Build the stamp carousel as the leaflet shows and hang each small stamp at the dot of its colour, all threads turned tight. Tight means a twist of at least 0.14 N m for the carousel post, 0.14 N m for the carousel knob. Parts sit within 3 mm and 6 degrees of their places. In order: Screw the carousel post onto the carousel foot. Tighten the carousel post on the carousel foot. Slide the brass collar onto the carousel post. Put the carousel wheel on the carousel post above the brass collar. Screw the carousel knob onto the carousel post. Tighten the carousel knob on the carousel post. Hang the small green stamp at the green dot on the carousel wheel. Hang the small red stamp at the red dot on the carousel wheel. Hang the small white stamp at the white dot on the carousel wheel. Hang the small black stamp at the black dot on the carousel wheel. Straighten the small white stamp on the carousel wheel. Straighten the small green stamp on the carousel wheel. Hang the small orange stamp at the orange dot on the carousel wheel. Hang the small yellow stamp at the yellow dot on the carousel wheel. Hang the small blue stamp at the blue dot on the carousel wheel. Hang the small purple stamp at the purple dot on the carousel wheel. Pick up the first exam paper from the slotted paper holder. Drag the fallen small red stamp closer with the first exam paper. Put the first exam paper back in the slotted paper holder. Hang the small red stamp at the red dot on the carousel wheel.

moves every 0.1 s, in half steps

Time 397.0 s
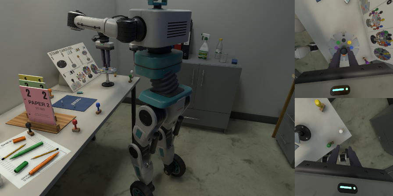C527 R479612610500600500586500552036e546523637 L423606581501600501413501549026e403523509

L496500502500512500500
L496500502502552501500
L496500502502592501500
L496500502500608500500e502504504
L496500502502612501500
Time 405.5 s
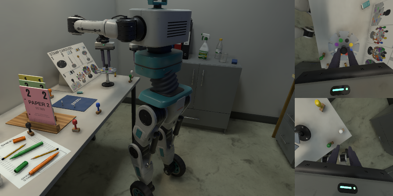C527 R479613610500600500586500552036e546523637 L422606581501600502400500509026e402529508

hold
hold
hold
hold
hold
hold
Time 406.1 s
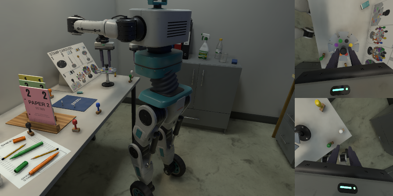C527 R479613610500600500586500552036e546523637 L422606581501600502401500510038e402529508

R477492477500524500503 L500466500499500502500
R458486457500550500500 L500432497496494502500
R456486453500572500500 L497416485497478500500e497452490
R464494459500588500500 L493420467498458499500e489448469
R464508462499590502500 L487426442500436500500
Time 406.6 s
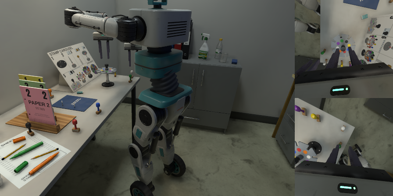C527 R470610601500600500600500503039e534522635 L421590577500600500400500493038e401520505

R464522462499580502500 L481436417500418500500
R474536472500552500500 L478452402498410499500
R487540487500524500500 L475466392498406499500e477480396
R497528498499508502500 L475478389498406499500e484484388
L475484386498406499500e492492384
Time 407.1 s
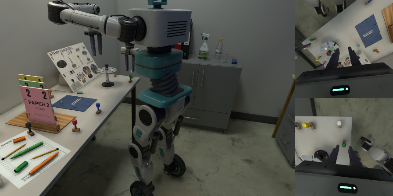C527 R465618595500600500593500462039e526527633 L415577548500600501445501417038e395513478

L474488383498406499500e500502383
L474490383498406499500e510506381
L476494385497406498500e518512382
L479498384497406498500e528520383
L482502384498406499500
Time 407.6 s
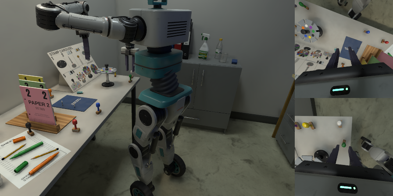C527 R465618595500600500593500463039e526527633 L408575517500600501530501405038e399516445

L483506382497406500500
L486512382497406500500
L489518385498406499500
L492522384498406499500
L496526382498406499500
